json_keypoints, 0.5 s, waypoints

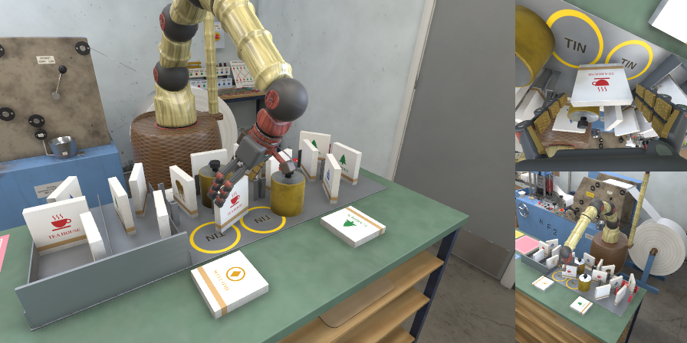R 614 -42 105, -46 -20 -86, 40 -92 0, 132. Base. Camera 1180 -327 456, -76 48 -43, 53 85 1
{"arm": {"points": [669.2, -18.2, 208.3, 583.6, 27.9, 104.7, 643.8, -111.7, 104.4]}, "base": [0.0, 0.0, 0.000]}

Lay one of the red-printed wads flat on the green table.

{"arm": {"points": [668.5, -18.7, 204.7, 591.1, 8.3, 101.0, 635.1, -93.3, 100.9]}, "base": [0.4, 0.3, 0.000]}
